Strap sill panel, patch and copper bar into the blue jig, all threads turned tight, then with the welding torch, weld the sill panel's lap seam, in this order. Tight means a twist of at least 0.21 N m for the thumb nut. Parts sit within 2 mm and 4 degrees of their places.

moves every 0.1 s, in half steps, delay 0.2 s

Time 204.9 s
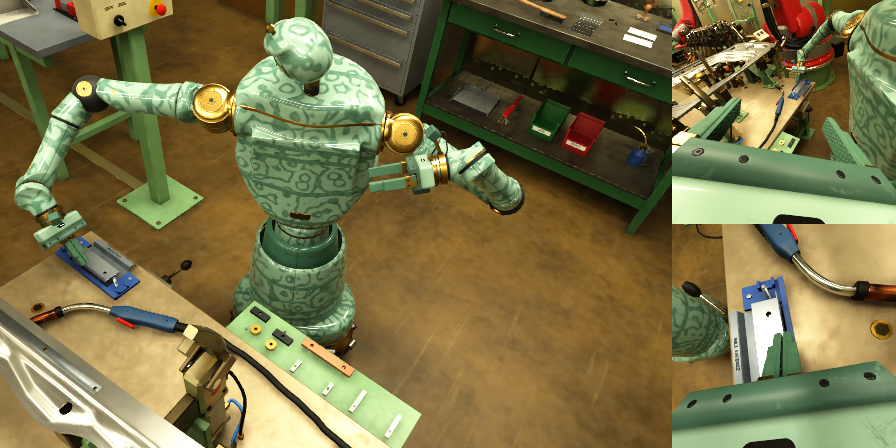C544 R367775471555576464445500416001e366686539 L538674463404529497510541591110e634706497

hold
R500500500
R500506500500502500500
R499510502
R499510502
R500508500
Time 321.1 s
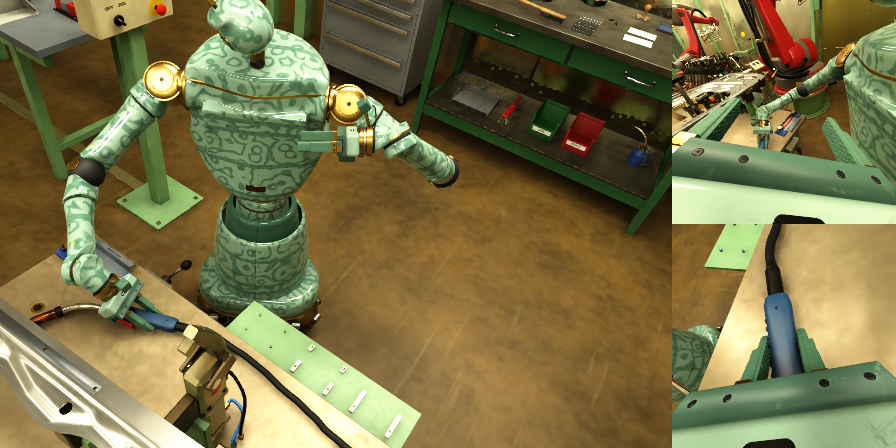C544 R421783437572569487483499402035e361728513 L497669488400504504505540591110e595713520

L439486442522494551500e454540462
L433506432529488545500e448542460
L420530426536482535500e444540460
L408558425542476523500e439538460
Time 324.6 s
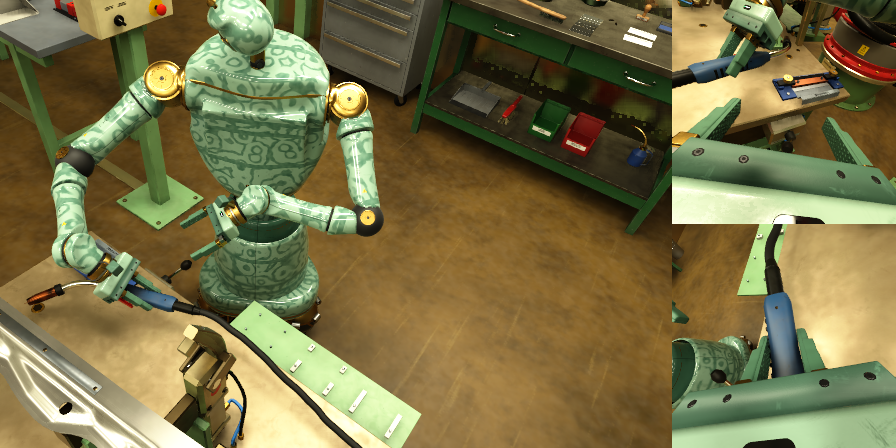C544 R422764443577564496478521405035e355722514 L430754481417542463459500591110e547733494

R504454538533508482500
R504456538533508482500
R502458537533506482500
R500460538532506480500 L499498502
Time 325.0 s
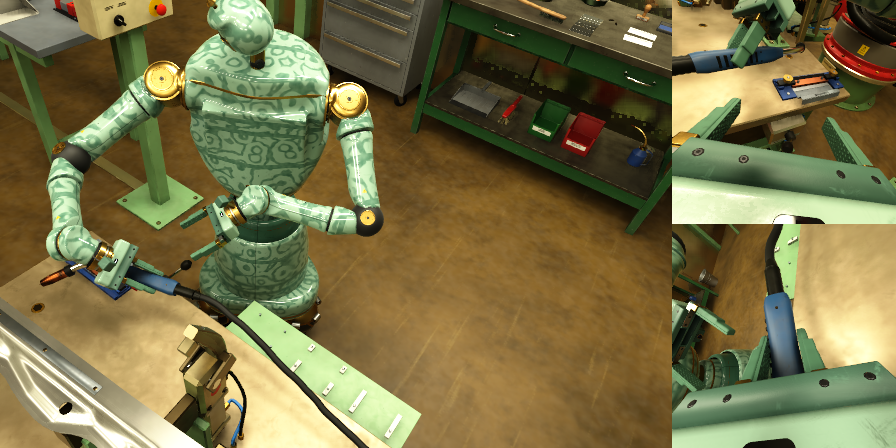C544 R423755450583555505474546415035e352720516 L430754481417542463459500591110e547733494

R497462534532508480500
R495464533532508480500
R494470531532506480500
R492472531531506477500
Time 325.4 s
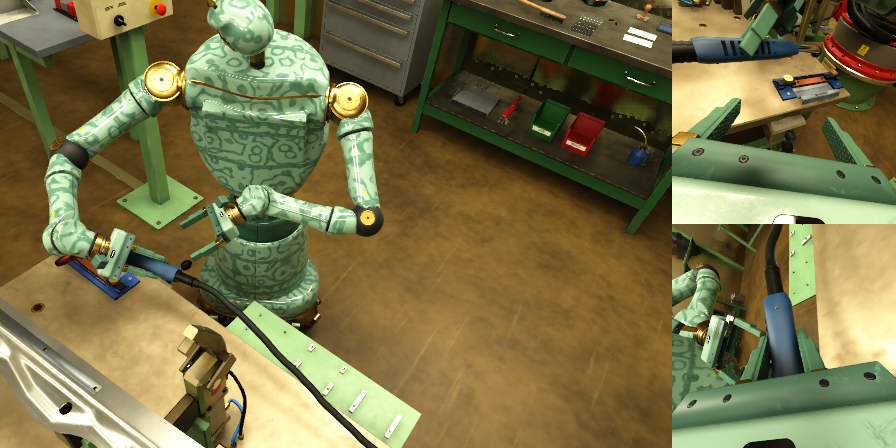C544 R423749456589543511475568431035e350721520 L430754481417542463459500591110e547733494

R488476530531508477500
R485480526531510477500 L496500505
R484482524531510477500 L479506516499500502500
R482484524530510474500 L457514530497500505500
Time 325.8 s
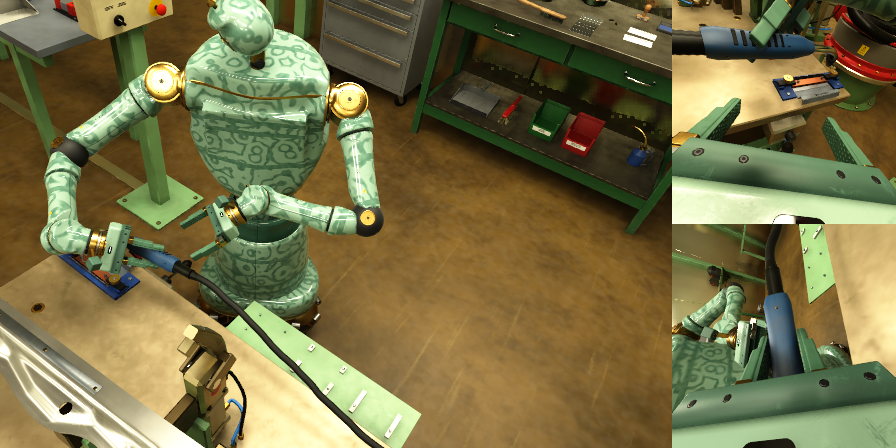C544 R422745462596527512482586453035e349722524 L429754482417542463459500591110e547733494

R476480526526508473500 L438522541497500507500
R474476525523506471500 L427526549496500509500
R475470524511504468500 L421528553494502508500
R480468519500500467500 L421528553494502508500
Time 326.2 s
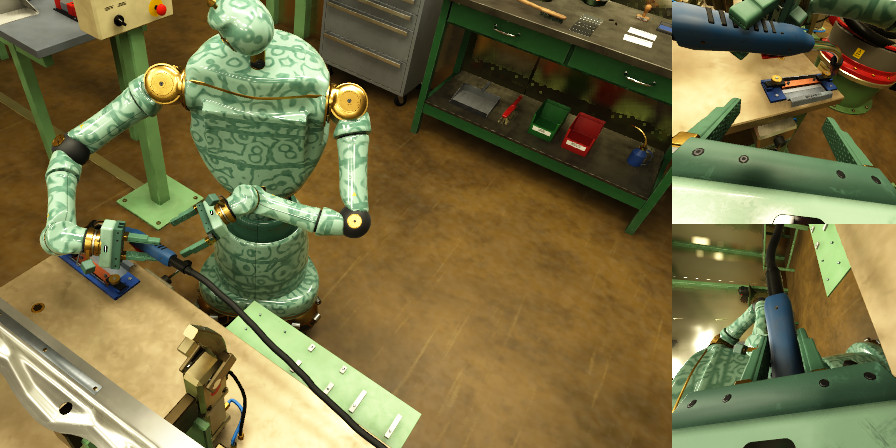C544 R419743465599511510493595469035e347724530 L418758489415538462459499591110e536742500

R493482505496500476500 L434524546496500509500
R506498492 L449518538
R508502493497498492500 L469510523498500504500
hold
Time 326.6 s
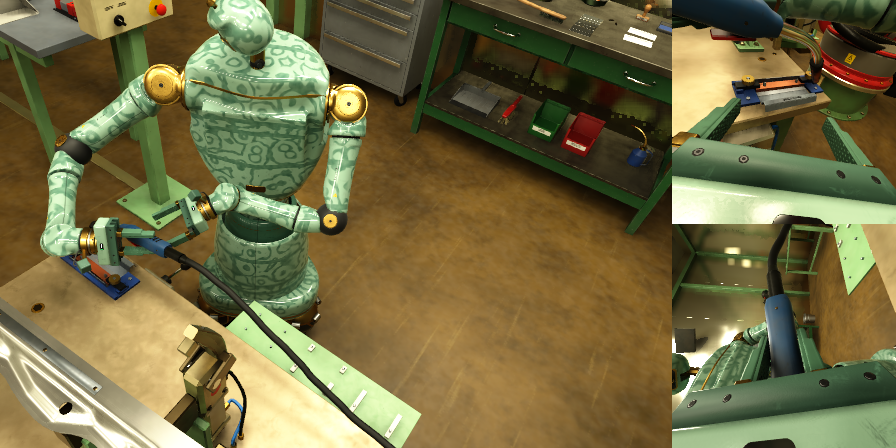C544 R418741466600498509505595469035e348727531 L404764498413532462459500591110e523749508

hold
hold
hold
hold
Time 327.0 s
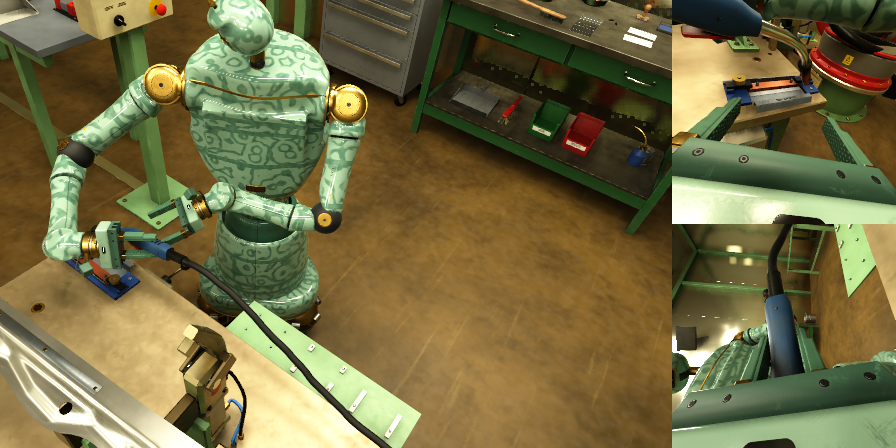C544 R419742465599497510506595469035e349727530 L402764499413531461459500591110e522749509

hold
hold
hold
hold
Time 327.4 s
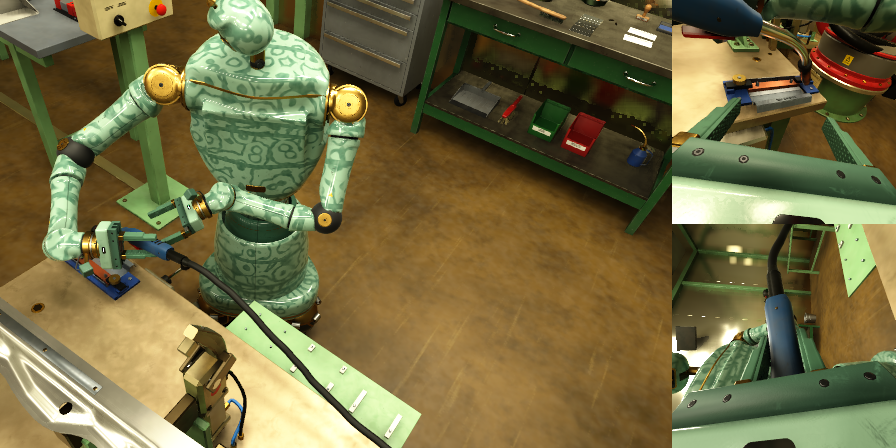C544 R419742465599497510506595469035e349727530 L402764499413531461459500591110e522749509

hold
hold
hold
hold
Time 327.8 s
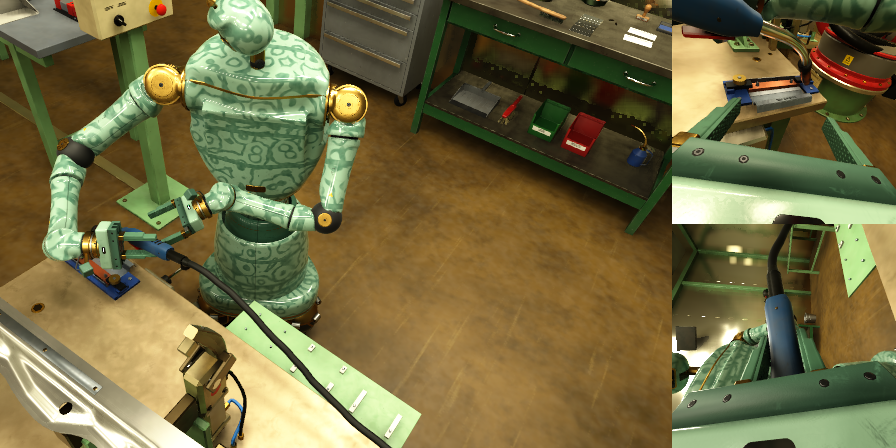C544 R419742465599497510506595469035e349727530 L402764499413531461459500591110e522749509

R500496496499502493500
R503500490497504492500
R503504488497504492500
R501504489499502493500
R501504494
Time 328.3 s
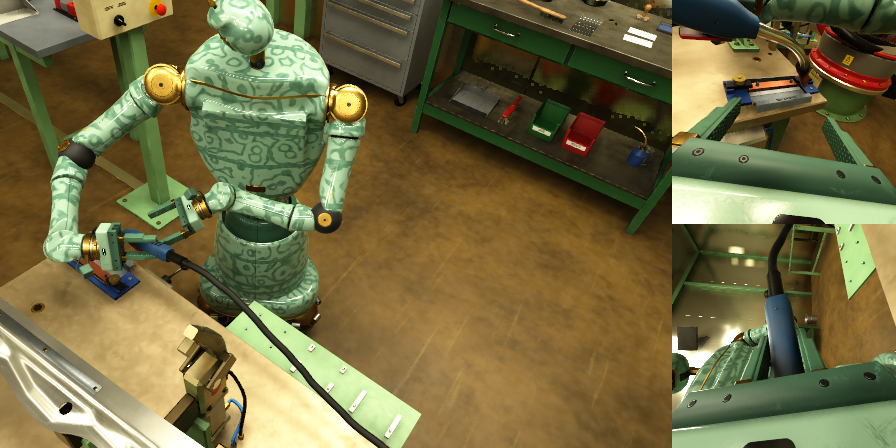C544 R419742464600496509507594468035e351729529 L402764499413531461459500591110e522749509

R498502499
R499502502
R499502502
R499500502
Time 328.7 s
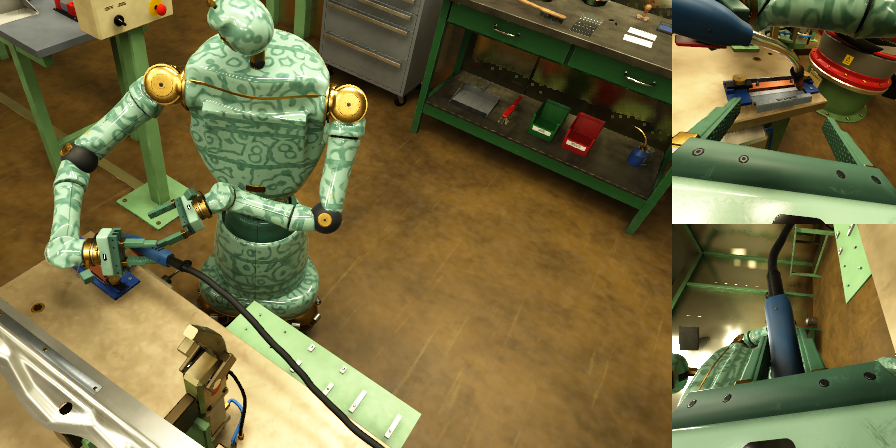C544 R419745463599495509508594468035e352730528 L402764499413531461459500591110e522749509

hold
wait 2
R499496502
R499500502
hold
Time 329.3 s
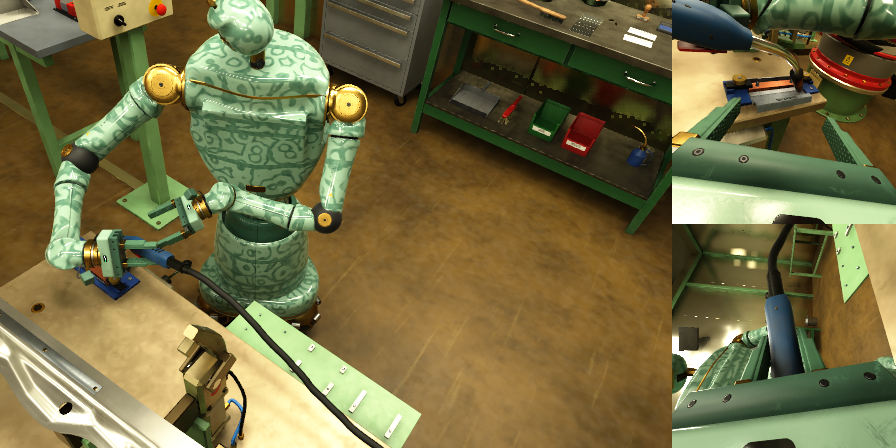C544 R419746463599495508508594468035e352730527 L402764499413531461459500591110e522749509

hold
R496494503498502495500
hold
R499494502
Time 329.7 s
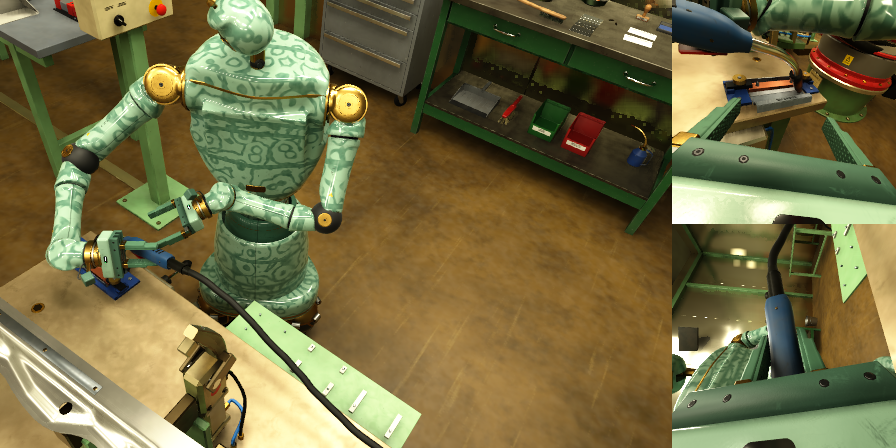C544 R419746463600495508508594468035e352730528 L402764499413531461459500591110e522749509

hold
R499496502
R498498504
hold
hold
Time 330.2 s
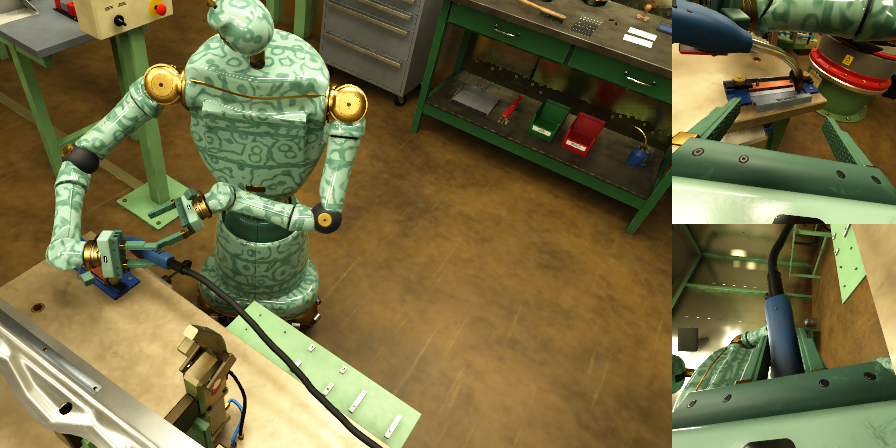C544 R419747462600495508507594468035e352730528 L402764499413531461459500591110e522749509

hold
R496494503 L505492489514500511495
L509486476531498524489
R495494502 L515482465542498533500
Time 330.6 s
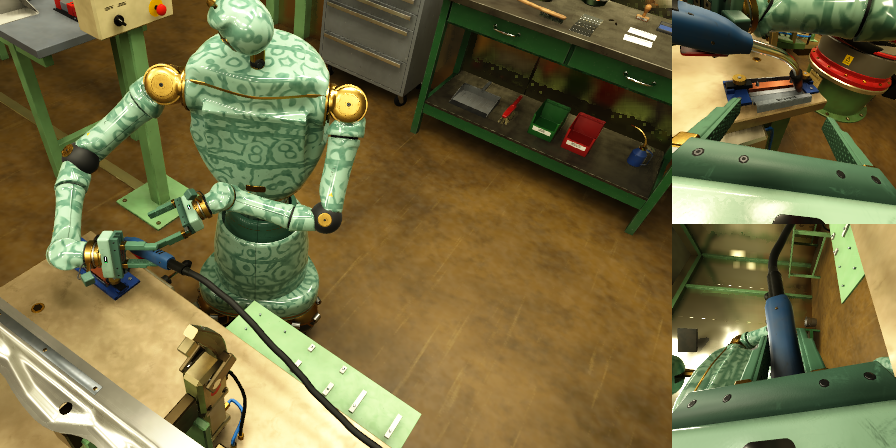C544 R419747463600495508507594468035e352730528 L403763497411529463459491591098e523749509

R494494504 L517480459546498538493
R494494504 L518478458550498539500
R494494504 L518478458550498539493
R494494504 L519476456550498539500
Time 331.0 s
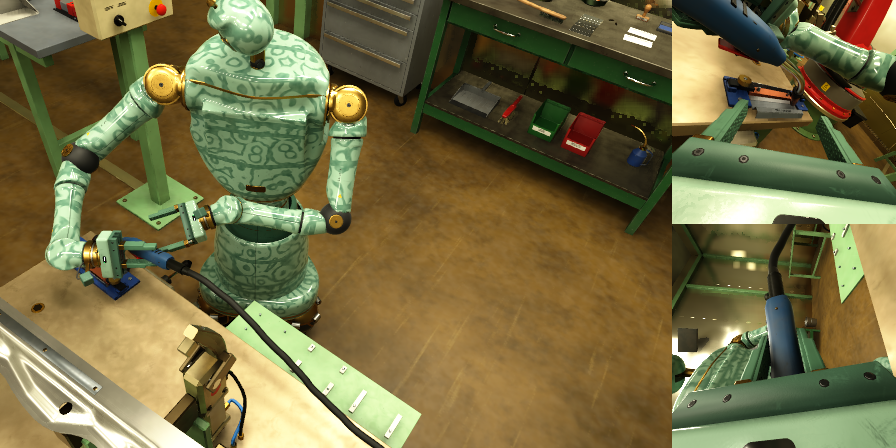C544 R419747463600495507507595468035e352730528 L406760489406518470465455582092e530751511

R492494503 L519478456550498539494
L520476454552498540500
R493494501 L520476454550498539495
R493494501 L517478459543498534500
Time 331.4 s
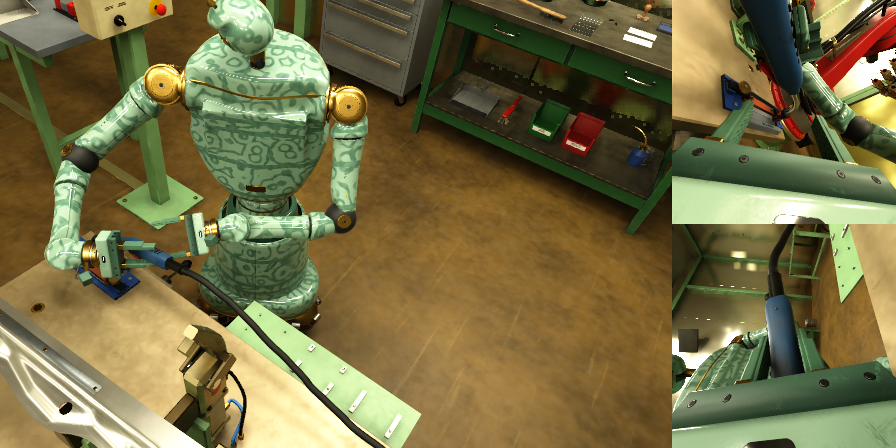C544 R418747463600495507507595468035e352730528 L410754478404499473486417553074e533753514

R494492499 L514484467535498528500
L507490481521498517500
hold
hold
